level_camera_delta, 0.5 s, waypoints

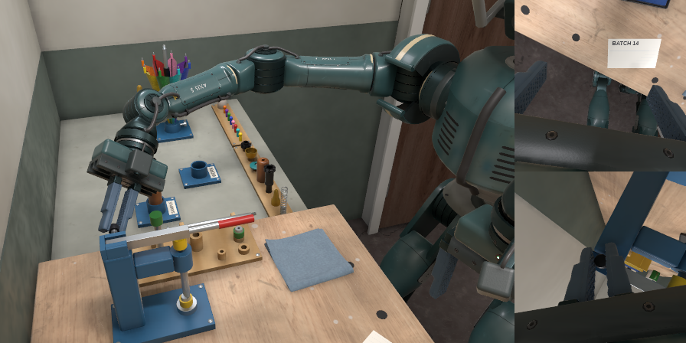R -210 459 515, -12 48 -87, 75 61 24, 13. L 252 410 310, 0 100 0, -55 0 83, 110. Base. Camera 1440, 1 57 82, 100 -1 0

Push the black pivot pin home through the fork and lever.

R506502482500500500494 L500500499500500500500 B500500500
